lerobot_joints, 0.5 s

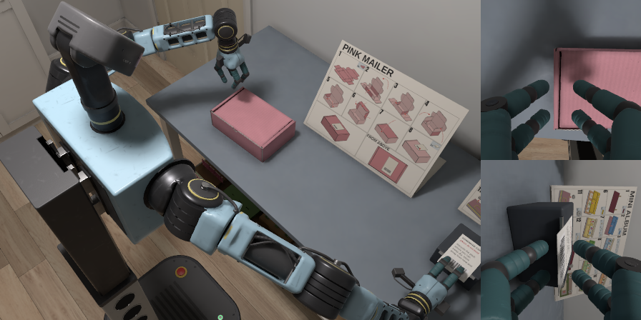R joints 57 68 -121 52 85 50 25, 533 -606 878, 98 0 -21, 21 0 98, 24, tips 18 -20 131, 19 20 131, -19 20 131, -19 -20 131. L joints 58 37 -55 85 60 -97 132, 548 221 952, 7 1 -100, 8 -100 0, 24, tips 19 20 131, 19 -20 131, -19 -20 131, -19 20 131. Torso joints 753. Base. Camera -136 -646 1981, 38 47 -80, 75 -66 -4
{"right_j1.pos": 56.8, "right_j2.pos": 68.1, "right_j3.pos": -121.4, "right_j4.pos": 51.7, "right_j5.pos": 84.7, "right_j6.pos": 49.9, "right_j7.pos": 25.3, "right_grip.pos": 22, "right_thumb_x.pos": 18.4, "right_thumb_y.pos": -20.3, "right_thumb_z.pos": 131.2, "right_index_x.pos": 18.6, "right_index_y.pos": 20.3, "right_index_z.pos": 130.9, "right_middle_x.pos": -18.6, "right_middle_y.pos": 19.9, "right_middle_z.pos": 131.0, "right_ring_x.pos": -18.6, "right_ring_y.pos": -20.1, "right_ring_z.pos": 131.0, "left_j1.pos": 57.8, "left_j2.pos": 37.5, "left_j3.pos": -55.5, "left_j4.pos": 85.3, "left_j5.pos": 60.4, "left_j6.pos": -97.1, "left_j7.pos": 131.7, "left_grip.pos": 21, "left_thumb_x.pos": 18.9, "left_thumb_y.pos": 20.1, "left_thumb_z.pos": 131.1, "left_index_x.pos": 18.6, "left_index_y.pos": -19.7, "left_index_z.pos": 131.3, "left_middle_x.pos": -18.6, "left_middle_y.pos": -19.8, "left_middle_z.pos": 131.3, "left_ring_x.pos": -18.6, "left_ring_y.pos": 20.1, "left_ring_z.pos": 131.2, "t1.pos": 752.9, "forward.pos": 0.0, "left.pos": 0.0, "turn_left.pos": 0.0}

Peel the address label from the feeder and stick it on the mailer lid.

{"right_j1.pos": 56.9, "right_j2.pos": 67.4, "right_j3.pos": -121.0, "right_j4.pos": 51.0, "right_j5.pos": 84.9, "right_j6.pos": 49.2, "right_j7.pos": 25.5, "right_grip.pos": 13, "right_thumb_x.pos": 18.4, "right_thumb_y.pos": -14.3, "right_thumb_z.pos": 131.3, "right_index_x.pos": 18.6, "right_index_y.pos": 15.3, "right_index_z.pos": 130.9, "right_middle_x.pos": -18.6, "right_middle_y.pos": 14.9, "right_middle_z.pos": 131.0, "right_ring_x.pos": -18.6, "right_ring_y.pos": -15.1, "right_ring_z.pos": 131.0, "left_j1.pos": 57.8, "left_j2.pos": 37.5, "left_j3.pos": -55.4, "left_j4.pos": 85.3, "left_j5.pos": 60.4, "left_j6.pos": -97.1, "left_j7.pos": 131.7, "left_grip.pos": 21, "left_thumb_x.pos": 18.9, "left_thumb_y.pos": 20.1, "left_thumb_z.pos": 131.1, "left_index_x.pos": 18.6, "left_index_y.pos": -19.8, "left_index_z.pos": 131.3, "left_middle_x.pos": -18.6, "left_middle_y.pos": -20.5, "left_middle_z.pos": 131.2, "left_ring_x.pos": -18.6, "left_ring_y.pos": 20.4, "left_ring_z.pos": 131.2, "t1.pos": 752.8, "forward.pos": 0.0, "left.pos": 0.1, "turn_left.pos": 0.0}
